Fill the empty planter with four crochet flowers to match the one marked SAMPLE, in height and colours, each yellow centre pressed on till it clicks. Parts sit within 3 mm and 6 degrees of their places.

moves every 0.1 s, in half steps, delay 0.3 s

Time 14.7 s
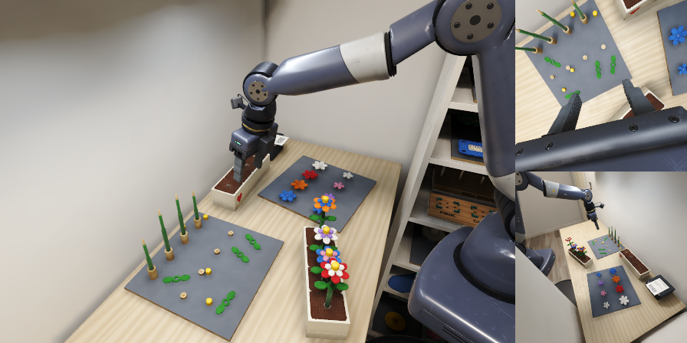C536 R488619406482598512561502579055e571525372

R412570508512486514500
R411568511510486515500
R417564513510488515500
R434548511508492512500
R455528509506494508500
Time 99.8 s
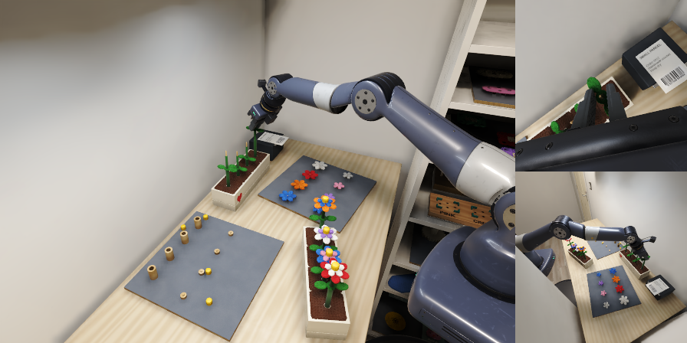C536 R496639513462583541574500567019e569573423

R502544499
R504542498
R504532498
R501518497
R501510497
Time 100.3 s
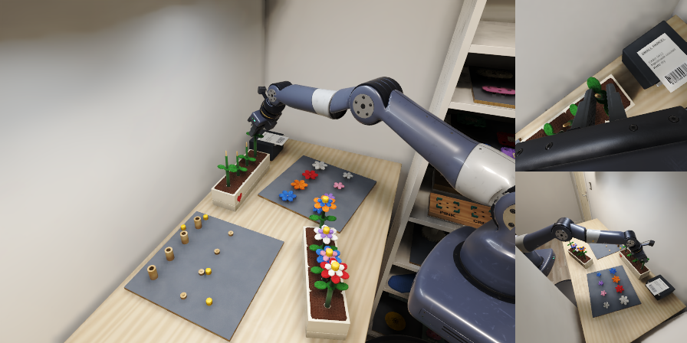C536 R496647513462583541574500567019e568577424

R502506499
hold
hold
hold
R502500499499500498510
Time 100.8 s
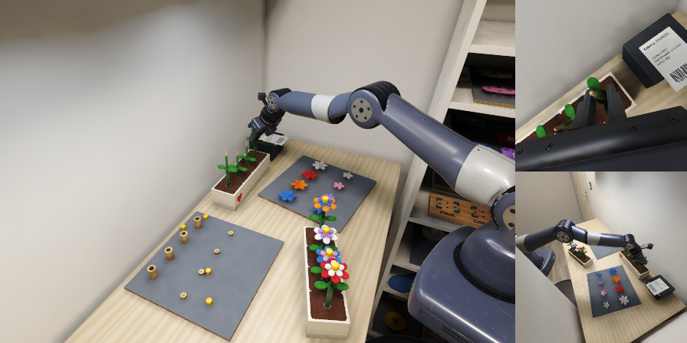C536 R496651513462583542574500567019e568579424

hold
hold
hold
R504492496
R509480491
R521466483500508500500
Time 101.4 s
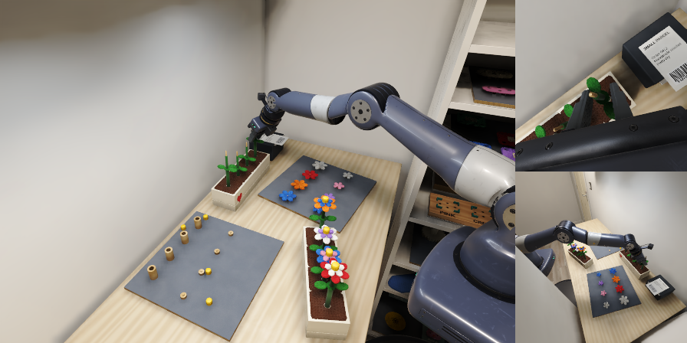C536 R496651513463583541574500567029e568580424

R541458470498524501500
R557462462496534502536
R566474462496536500500
R571490471495538498500
R572506479495538498500
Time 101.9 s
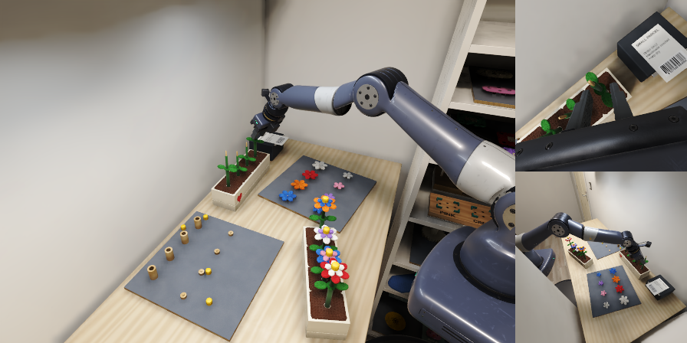C536 R502644509467583545582501558029e571562419

R575518485496540500500
R573528490496540500500
R570534496496538500500
R569540499494538501500
R566542503494538501500
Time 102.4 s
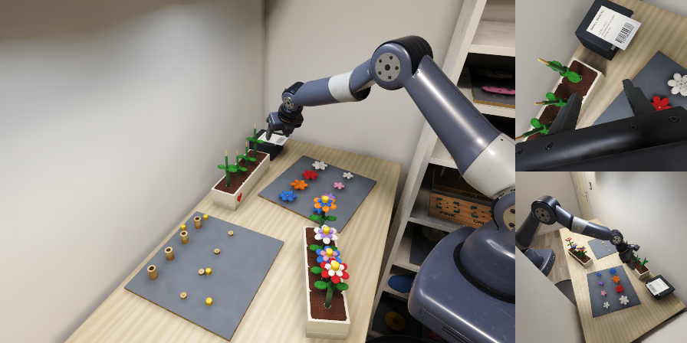C536 R521645503485585550597502525065e575551415

R564546504495538498500
R562546507496538497500
R561550510496540500500
R558548513496538500500
R559550515496538500500
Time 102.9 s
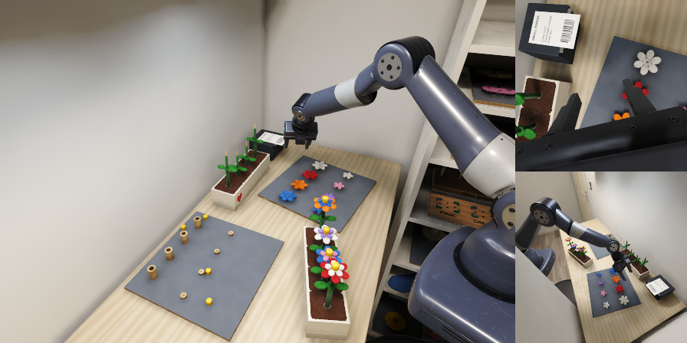C536 R539656503503588548599502490065e576555419

R556548519496538500500
R555548521496538500500
R548540521497532499500
R532524515497522499500
R517510512500512500500
